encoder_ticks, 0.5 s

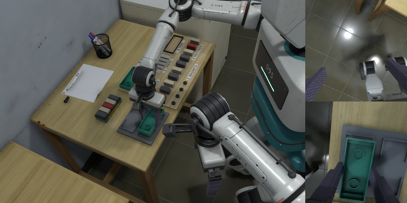R joints 96 27 -111 85 -83 72 1, 512 -143 51, 0 -1 -100, 81 -58 0, 55. L joints 127 49 -101 110 118 -98 61, 385 214 299, 0 0 -100, 0 -100 0, 128. Torso joints 305. Base. Camera 493 542 1036, 0 -62 -79, -99 13 -10
3137,2359,780,3015,1101,2867,2064,55,3489,2610,904,3305,3393,931,2741,128,305,0,0,2048

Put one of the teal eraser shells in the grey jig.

3130,2352,781,3009,1097,2861,2067,52,3488,2610,903,3305,3393,931,2741,128,305,0,0,2048
